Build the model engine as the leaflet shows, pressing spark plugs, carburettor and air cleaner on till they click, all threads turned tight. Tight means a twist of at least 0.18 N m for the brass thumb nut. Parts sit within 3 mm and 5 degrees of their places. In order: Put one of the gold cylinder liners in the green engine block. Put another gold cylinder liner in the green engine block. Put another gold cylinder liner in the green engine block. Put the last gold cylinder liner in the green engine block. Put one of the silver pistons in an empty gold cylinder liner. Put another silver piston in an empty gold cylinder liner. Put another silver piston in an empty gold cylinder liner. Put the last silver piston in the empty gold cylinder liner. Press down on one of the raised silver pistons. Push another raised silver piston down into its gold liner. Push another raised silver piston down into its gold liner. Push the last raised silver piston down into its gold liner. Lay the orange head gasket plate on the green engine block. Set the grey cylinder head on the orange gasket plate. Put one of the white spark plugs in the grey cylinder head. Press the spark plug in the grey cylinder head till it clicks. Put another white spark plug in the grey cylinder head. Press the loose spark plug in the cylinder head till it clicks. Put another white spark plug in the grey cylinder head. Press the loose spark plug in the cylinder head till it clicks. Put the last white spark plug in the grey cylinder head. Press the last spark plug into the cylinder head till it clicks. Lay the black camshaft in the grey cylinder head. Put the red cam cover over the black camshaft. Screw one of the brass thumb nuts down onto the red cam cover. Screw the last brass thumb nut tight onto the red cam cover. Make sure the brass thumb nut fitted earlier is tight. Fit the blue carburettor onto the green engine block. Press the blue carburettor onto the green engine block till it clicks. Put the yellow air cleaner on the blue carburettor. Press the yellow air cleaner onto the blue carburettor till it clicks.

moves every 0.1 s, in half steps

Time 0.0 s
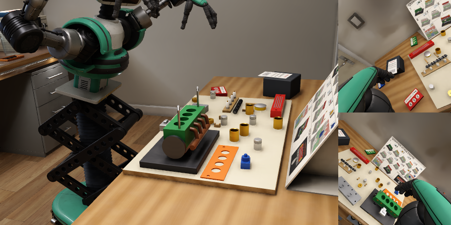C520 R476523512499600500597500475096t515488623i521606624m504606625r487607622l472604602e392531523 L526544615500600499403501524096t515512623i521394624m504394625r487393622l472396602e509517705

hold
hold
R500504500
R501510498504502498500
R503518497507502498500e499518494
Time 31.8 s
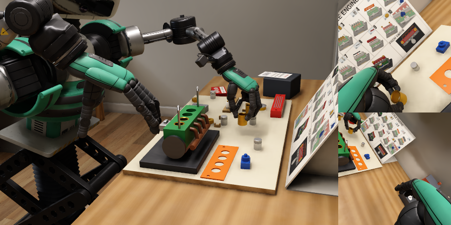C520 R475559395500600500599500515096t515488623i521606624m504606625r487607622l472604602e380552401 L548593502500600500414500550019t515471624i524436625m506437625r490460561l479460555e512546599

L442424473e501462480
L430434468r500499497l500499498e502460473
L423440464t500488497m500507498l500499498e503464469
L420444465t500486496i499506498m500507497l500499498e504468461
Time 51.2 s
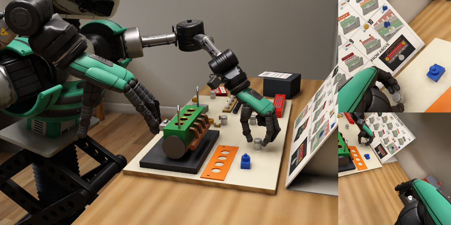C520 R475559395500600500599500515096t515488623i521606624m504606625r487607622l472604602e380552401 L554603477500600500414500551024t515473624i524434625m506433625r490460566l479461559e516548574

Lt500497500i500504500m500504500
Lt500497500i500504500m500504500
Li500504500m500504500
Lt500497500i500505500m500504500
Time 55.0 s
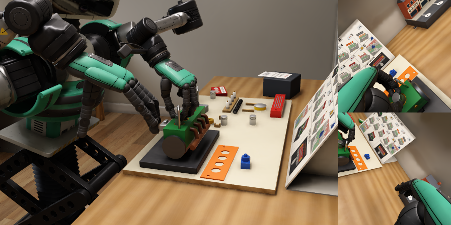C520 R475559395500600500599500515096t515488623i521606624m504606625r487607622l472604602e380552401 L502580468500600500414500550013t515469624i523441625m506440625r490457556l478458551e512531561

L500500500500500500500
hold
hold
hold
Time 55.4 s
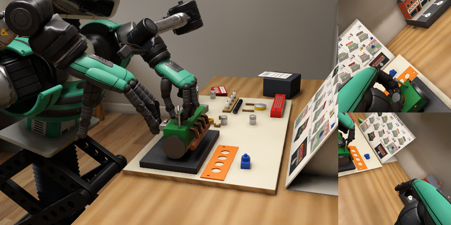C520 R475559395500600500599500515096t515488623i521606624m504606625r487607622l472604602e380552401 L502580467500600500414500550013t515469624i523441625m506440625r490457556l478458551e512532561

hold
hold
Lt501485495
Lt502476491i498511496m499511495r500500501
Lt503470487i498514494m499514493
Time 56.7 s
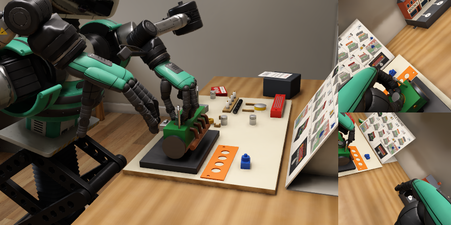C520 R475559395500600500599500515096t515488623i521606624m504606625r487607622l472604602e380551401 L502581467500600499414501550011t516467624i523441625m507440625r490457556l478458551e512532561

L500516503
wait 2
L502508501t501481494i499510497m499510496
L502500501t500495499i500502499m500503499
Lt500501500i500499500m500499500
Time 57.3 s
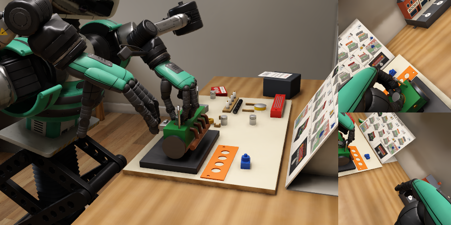C520 R475559395500600500599500515096t515488623i521606624m504606625r487607622l472604602e380552401 L502581468500600499414500550012t516468624i524441625m506440625r490457556l478458551e512532561

L499500502t500501500i499498500m500498500
L499500502t500501500i499498500m500498500
L500496500t500502500i499498500m500498500
L500474500t500506500i500492500m500494500r500501502l500501501
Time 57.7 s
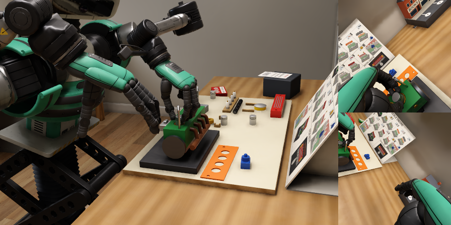C520 R475559395500600500599500515096t515488623i521606624m504606625r487607622l472604602e380552401 L502581468500600500414500550017t516470624i523438625m506437625r490457556l478458551e512532561

L502448501t499507500i500492500m500493500r500503503l501503503
L507426511t499504500i501494500m500495500r500502506l500501504e490468515
L515416523r500501504l500501503
L530430546r500500503l500499504
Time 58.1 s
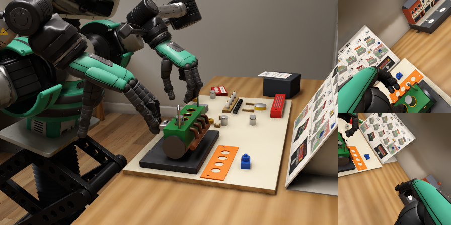C520 R475559395500600500599500515096t515488623i521606624m504606625r487607622l472604602e380551401 L504566470500600500414500550029t515476624i524431625m506431625r490459561l478460554e511527564

L543456567r500500502l501501505
L551486579r500500502
L553510583r500500502e503522591
L551520582r500500502e495522590
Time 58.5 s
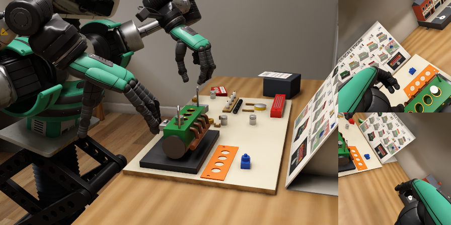C520 R475559395500600500599500515096t515488623i521606624m504606625r487607622l472604602e380551401 L514562486500600499414500551029t515475624i524431625m506431625r490459563l479461559e512529582

L550524583503502500500r500500502
L550524583r500500502
L551524582500500500500
L551528579
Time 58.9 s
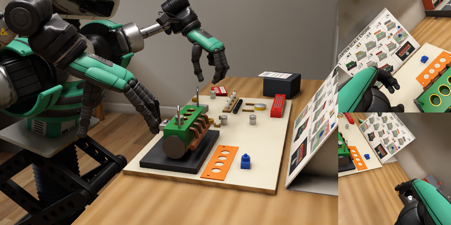C520 R475559395500600500599500515096t515488623i521606624m504606625r487607622l472604602e380552401 L526567505500600500414500551029t515475624i524431625m506431625r490460566l479461559e509537601

L550534578
L544548573e465532570
L538562563e467530556
L527578546e474532541
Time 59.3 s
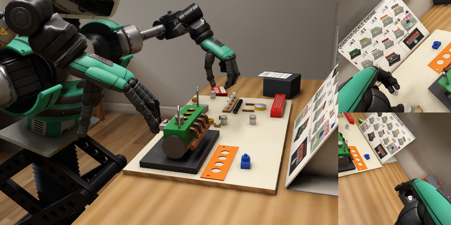C520 R475559395500600500599500515096t515488623i521606624m504606625r487607622l472604602e380551401 L536577520500600500414500551029t515475624i524431625m506431625r490460566l479461559e502544617

L518588531e480530530
L510578516e489526517
L502560507500500500500
L499534502
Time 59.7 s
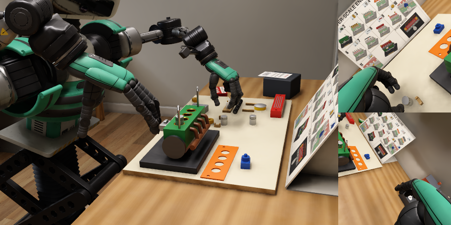C520 R475559395500600500599500515096t515488623i521606624m504606625r487607622l472604602e380552401 L538594525500600500414500551029t515475624i524431625m506431625r490460566l479461559e499550621

hold
hold
hold
hold
L500510500
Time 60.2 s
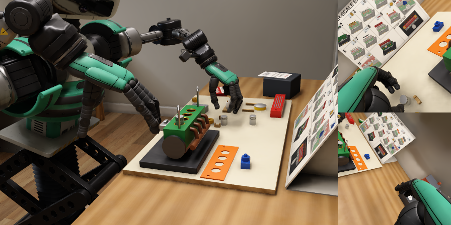C520 R475559395500600500599500515096t515488623i521606624m504606625r487607622l472604602e380552401 L538596525500600500414500551029t515475624i524431625m506431625r490460566l479461559e499551621

L500522500
L500528500
L500528500
L500524500
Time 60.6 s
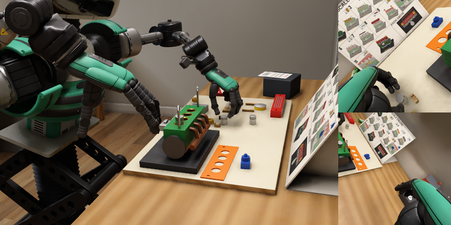C520 R475559395500600500599500515096t515488623i521606624m504606625r487607622l472604602e380552401 L539601525500600500414500551029t515475624i524431625m506431625r490460566l479461559e499552621

L500516500
L500508500
hold
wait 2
Lt500496500i500505500m500505500
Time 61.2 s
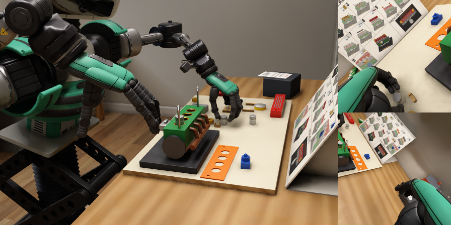C520 R475559395500600500599500515096t515488623i521606624m504606625r487607622l472604602e380552401 L539604525500600500414500551029t515475624i524431625m506431625r490460566l479461559e499553621

hold
Lt500496500i500505500m500505500
Lt500496500i500505500m500505500
Li500505500m500505500
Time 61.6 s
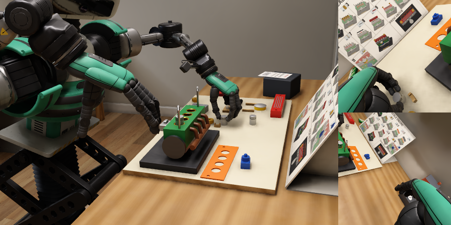C520 R475559395500600500599500515096t515488623i521606624m504606625r487607622l472604602e380552401 L539604525500600500414500551019t515471624i524437625m506437625r490460566l479461559e499553621

Lt500497500i500505500m500505500
Lt500501500m500505500
Lt500498499i499502499m500501499
Lt501491498i499503499m500502499r500500499l500500499
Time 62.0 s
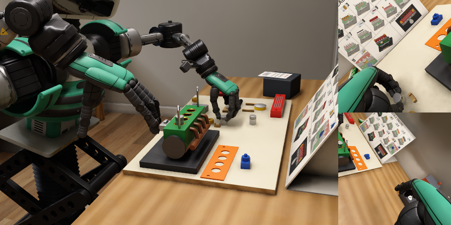C520 R475559395500600500599500515096t515488623i521606624m504606625r487607622l472604602e380552401 L539603525500600500414500551016t515471625i524440626m506441626r490460566l479461559e499553621

Lt501485496i499505498m500504497r500500497l500500497
L500494500t501485496i499506498m500505498l501500497
L500482500t501486496i499508497m499507497r500500497
L500460500r500500497l501499497
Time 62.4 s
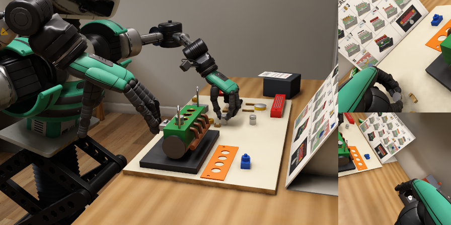C520 R475559395500600500599500515096t515488623i521606624m504606625r487607622l472604602e380552401 L539602525500600500414500551013t515469624i524440625m506440625r490460563l479461557e499553621

L500436500
L498416499i498507498r500500497
L498404496r500500497l500500498e505466491
L493402486e511462481
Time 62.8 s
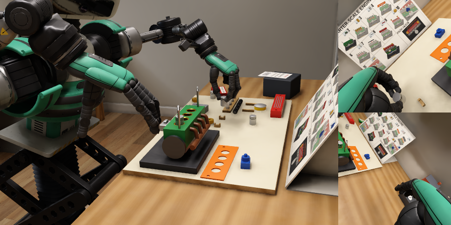C520 R475559395500600500599500515096t515488623i521606624m504606625r487607622l472604602e380552401 L538585524500600500414500551013t515469624i524440625m506441625r490460559l479460554e499548620

L483406473e518462469
L472418456r500499498l500499498e526462456
L459434440e530458442
L452452429
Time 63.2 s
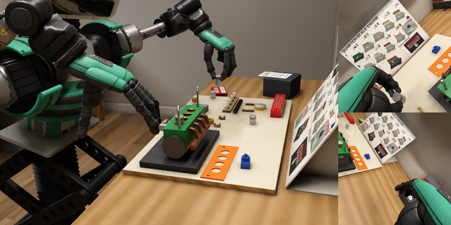C520 R475560395500600500599500515096t515488623i521606624m504606625r487607622l472604602e380552401 L532567515500600500414500551013t515469624i524440625m506441625r491459557l479459552e504539611

L448464422m500506498r499499499l500499499
L444476420
L444478420
L443480419r500498499e512462414
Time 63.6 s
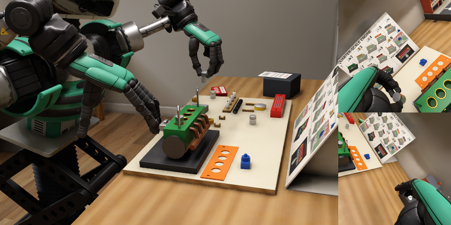C520 R475559395500600500599500515096t515488623i521606624m504606625r487607622l472604602e380551401 L520561498500600500414500551013t515469624i524440625m506441625r490458556l478458551e510532593

L443486419e506464411
L445504423500500500500e504476414
L448528428e503490422
L461556444e503504437
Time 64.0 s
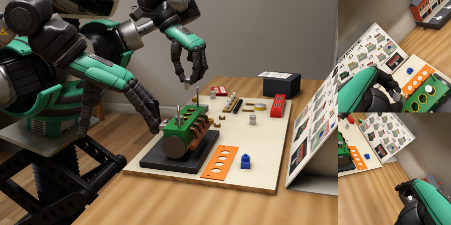C520 R475559395500600500599500515096t515488623i521606624m504606625r487607622l472604602e380551401 L508562481500600501414500551013t515469624i524440625m506441625r490457556l478458551e511526575

L477574465e508522460
L489572485e510526482
L494552498
L499530502
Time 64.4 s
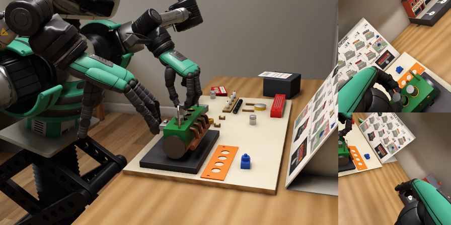C520 R475559395500600500599500515096t515488623i521606624m504606625r487607622l472604602e380552401 L505576476500600500414500551013t515469624i524440625m506441625r490457556l478458551e513531569

hold
hold
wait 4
L499498502
hold
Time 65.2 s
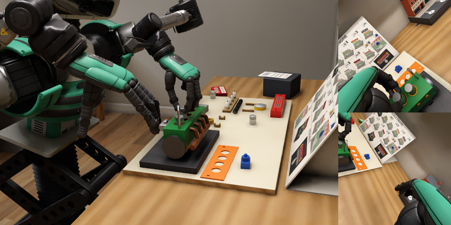C520 R475559395500600500599500515096t515488623i521606624m504606625r487607622l472604602e380552401 L505578476500600500414500551013t515469624i524440625m506441625r490457556l478458551e513531569

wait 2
L502500501
L502502501t500486496m500506497
L500504500
L502506501
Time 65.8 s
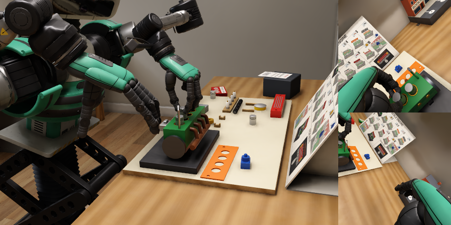C520 R475559395500600500599500515096t515488623i521606624m504606625r487607622l472604602e380552401 L505578476500600500414500551013t514469624i524440625m506441625r490457556l478458551e513532570

L502508501
L500510500
L498510499
L499510502
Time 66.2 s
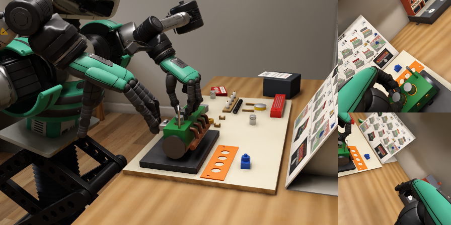C520 R475559395500600500599500515096t515488623i521606624m504606625r487607622l472604602e380552401 L505580476500600500414500551013t514469624i524441625m506441625r490457556l478458551e513532569

L499510502
L500512500
L500512500
hold
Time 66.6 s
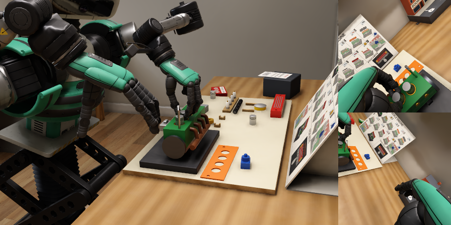C520 R475559395500600500599500515096t515488623i521606624m504606625r487607622l472604602e380552401 L505581476500600500414500551013t514469624i524441625m506441625r490457556l478458551e514533569

L500500500
hold
hold
hold
hold
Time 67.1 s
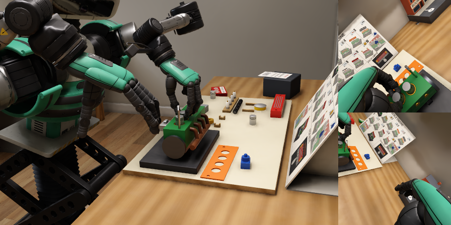C520 R475559395500600500599500515096t515488623i521606624m504606625r487607622l472604602e380552401 L505581476500600500414500551013t514469624i524441625m506441625r490457556l478458551e513533569

hold
Lt502484495i499508497m500507497
L499500502t503475490i498513495m500511495r500500501l500500501
Lt504471488i497515494m499513494
L500502500t504470488i497515494m499514494
L500504500m499514493
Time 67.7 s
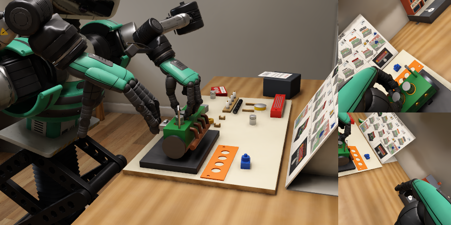C520 R475559395500600500599500515096t515488623i521606624m504606625r487607622l472604602e380552401 L505581476500600500414500551011t514468624i523441625m505441625r490457557l478458551e514533569

L500508500i498516494r500500499l500500499
L502512501
L502514501
L500514500
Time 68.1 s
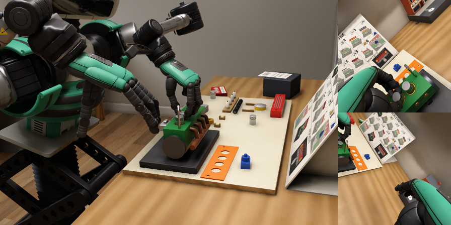C520 R475559395500600500599500515096t515488623i521606624m504606625r487607622l472604602e380552401 L505582476500600500414500551011t514468624i525442625m505442625r490457556l478458551e514534569

hold
hold
hold
L500500500
hold
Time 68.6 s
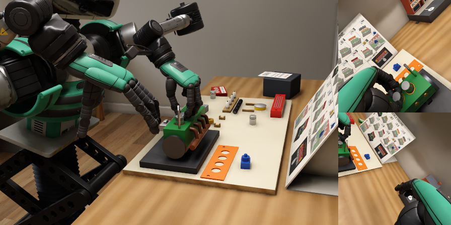C520 R475559395500600500599500515096t515488623i521606624m504606625r487607622l472604602e380552401 L505582476500600500414500551011t514467624i525441625m505442625r490457556l478458551e514534569

hold
hold
L500500500
hold
hold
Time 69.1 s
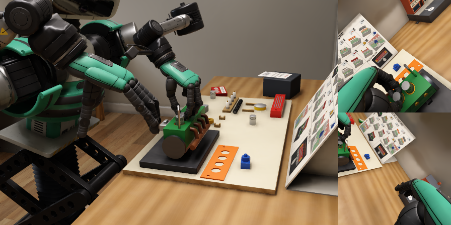C520 R475559395500600500599500515096t515488623i521606624m504606625r487607622l472604602e380552401 L505582476500600500414500551011t514467624i525441625m505442625r490457556l478458551e514534569

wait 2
L500504500t502483495i497509497m500507497
L499506502t500498500i500501500m500501500
L499508502t500501500i500499500m500499500
Lt500501500i500499500m500498500
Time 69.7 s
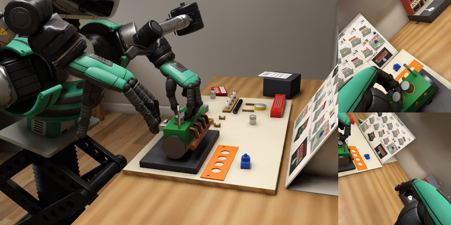C520 R475559395500600500599500515096t515488623i521606624m504606625r487607622l472604602e380552401 L505582476500600500414500551013t514469624i526440626m505441625r490457556l478458551e514534569

Lt500502500i500498500m500498500
L500502500t500502500i500497500m500497500
L502480501t501508500i500490500m500492500r500501502l500501501
L503454503t501508500i500489500m501492500r500502506l501502505
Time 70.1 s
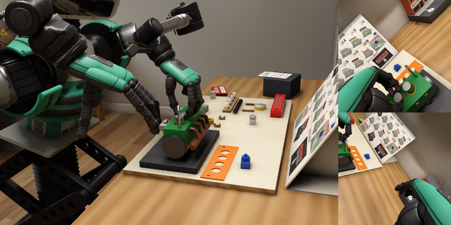C520 R475560395500600500599500515096t515488623i521606624m504606625r487607622l472604602e380552401 L505579476500600500414500551024t514474624i525435625m505435625r490458557l478459551e514533569

L509426508t501504500i498493500r500501505l501501504
L520416517i498498500r500503505l501501506
L541434535t500498500i499501500r500502504e493480543
L561464551l500501504
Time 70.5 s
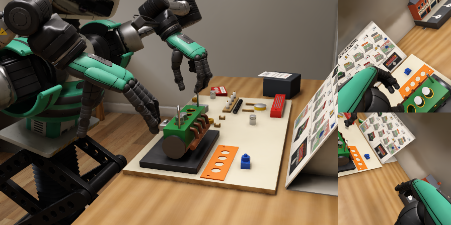C520 R475559395500600500599500515096t515488623i521606624m504606625r487607622l472604602e380552401 L512565481500600500414500551030t515476624i524430625m506431625r490461563l478460557e512529575

L571496562i500501500r500500502
L572520563r500500502
L571530562l501500501
L569532560r500499501e492530566
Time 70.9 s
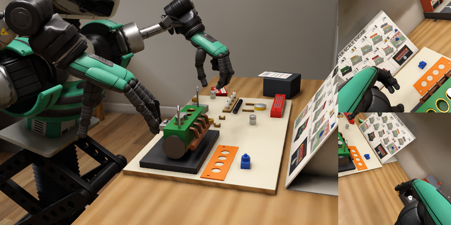C520 R475559395500600500599500515096t515488623i521606624m504606625r487607622l472604602e380552401 L526568493500600500414500551029t515475624i524431625m506431625r490461565l478461559e512535591

L569532560e487526562
L569532560e485528558
L571532562e484528554
L571534562e483526548
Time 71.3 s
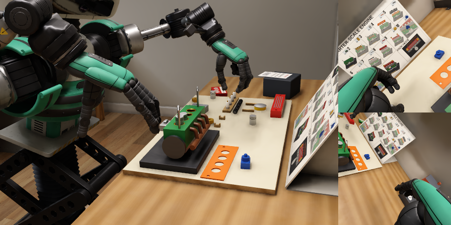C520 R475559395500600500599500515096t515488623i521606624m504606625r487607622l472604602e380551401 L541575507500600500414500551029t515475624i524431625m506431625r490460566l479461560e509541603

L571534559
L568538556
L559550551
L545566543
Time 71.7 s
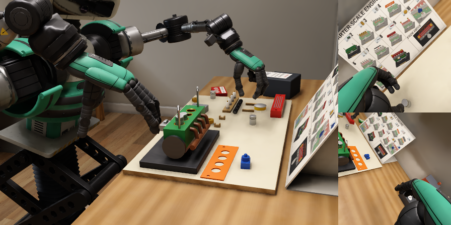C520 R475559395500600500599500515096t515488623i521606624m504606625r487607622l472604602e380552401 L557586520500600501414499551029t515475624i524431625m506431625r490460566l479461560e506547611

L528566526
L514556512
L503532503
hold
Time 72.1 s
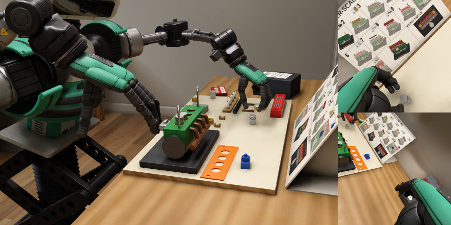C520 R475559395500600500599500515096t515488623i521606624m504606625r487607622l472604602e380552401 L560596523500600501414500551029t515475624i524431625m506431625r490460566l479461560e505551614

L497500500
hold
hold
hold
L501510498
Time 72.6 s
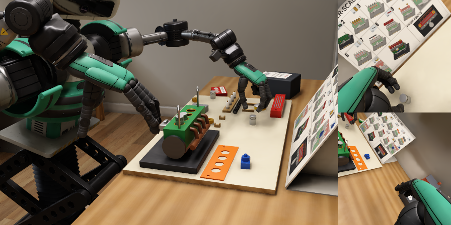C520 R475559395500600500599500515096t515488623i521606624m504606625r487607622l472604602e380552401 L560596523500600501414500551029t515475624i524431625m506431625r490460566l479461560e505551614

L501520496e501500498
L501528496e501500498
L500528497
L498526499
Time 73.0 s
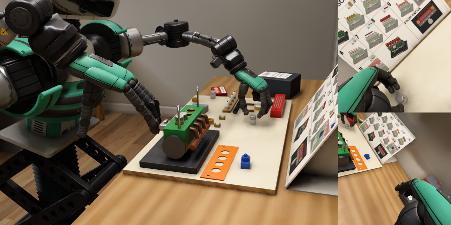C520 R475559395500600500599500515096t515488623i521606624m504606625r487607622l472604602e380552401 L560602522500600501414500551029t515475624i524431625m506431625r490460566l479461560e505552613

L500516500
L500508500
hold
hold
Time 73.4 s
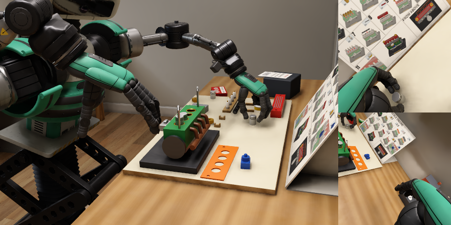C520 R475559395500600500599500515096t515488623i521606624m504606625r487607622l472604602e380552401 L560604522500600501414500551029t515475624i524431625m506431625r490460566l479461560e505553613

hold
Lt500495500i500505500m500504500
hold
Li500505500m500504500
Lt500496500i500505500m500505500
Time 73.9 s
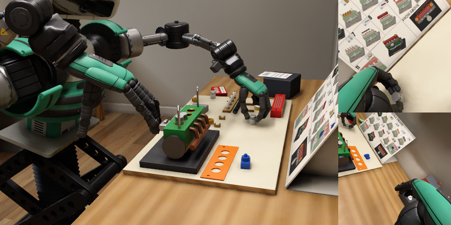C520 R475559395500600500599500515096t515488623i521606624m504606625r487607622l472604602e380552401 L560604522500600501414500551020t515471624i524436625m506435625r490460566l479461560e505553613

Lt500496500i500505500
Li500505500m500505500
Lt500501500i500501500m500505500
Lt500497499i499502499m500501499
